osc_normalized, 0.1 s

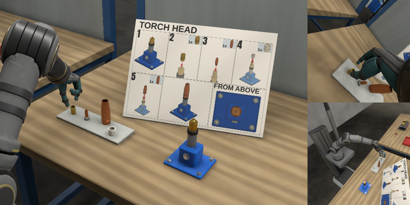R 540 284 54, 0 0 -100, 100 10 0, 16, tips 13 19 105, 13 60 105, 5 37 62. Base. Camera -166 -500 660, 71 49 -51, 57 -82 2

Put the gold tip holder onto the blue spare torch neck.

[-0.004, -0.006, -0.001, 0.000, 0.000, 0.000, 0.59, 0.000, 0.000, 0.000, 0.000, 0.000, 0.000, 0.000, 0.000, 0.000, 0.000, 0.000, 0.000]
